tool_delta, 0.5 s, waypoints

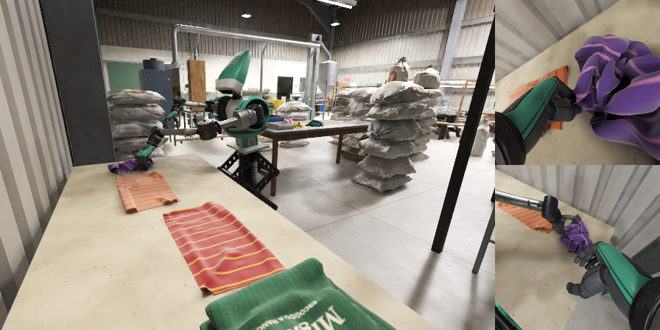R -498 255 1640, 29 91 -31, -73 0 -69, 46, tips 15 17 125, 21 77 125, 4 77 125, -12 77 122, -28 79 110. L -589 430 1327, 0 100 0, 59 0 81, 0, tips 12 -46 123, 22 -51 126, 4 -52 125, -12 -47 122, -27 -49 110. Base. Camera 1268, 0 29 96, 100 -1 0

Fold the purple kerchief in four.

R500501499500500500501t500499500i500500500m500500500l500500500 L501502490500500500501t508466480i497522488m501511494r500499500l500500500 B500500500
